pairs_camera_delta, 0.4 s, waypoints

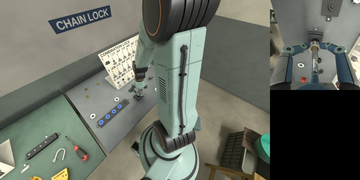R 28 15 721, 1 58 81, -35 -76 54, 32, tips 0 -25 146, 20 12 146, -20 11 147. Base. Camera 672, 0 -58 -82

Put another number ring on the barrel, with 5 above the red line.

position x=+0 y=+0 z=+0 grip=+9 thumb thumb_x=+0 thumb_y=-4 thumb_z=+0 index index_x=+4 index_y=+3 index_z=+0 middle middle_x=-5 middle_y=+3 middle_z=+0 | base forward=+0 left=+0 turn_left=+0.0
